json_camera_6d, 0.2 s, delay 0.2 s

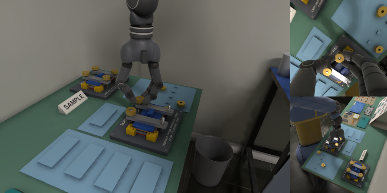R -18 0 572, -4 87 49, 97 -8 23, 17, tips 0 -20 176, 15 20 177, -15 18 178. Camera 1157, 4 -87 -50
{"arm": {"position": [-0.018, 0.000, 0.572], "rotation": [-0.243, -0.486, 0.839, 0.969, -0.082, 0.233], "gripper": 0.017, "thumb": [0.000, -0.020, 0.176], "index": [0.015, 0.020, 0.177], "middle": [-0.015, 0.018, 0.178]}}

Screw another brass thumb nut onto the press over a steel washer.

{"arm": {"position": [-0.018, 0.000, 0.575], "rotation": [0.531, -0.397, 0.748, 0.846, 0.290, -0.447], "gripper": 0.002, "thumb": [0.000, -0.010, 0.172], "index": [0.015, 0.012, 0.175], "middle": [-0.015, 0.010, 0.175]}}
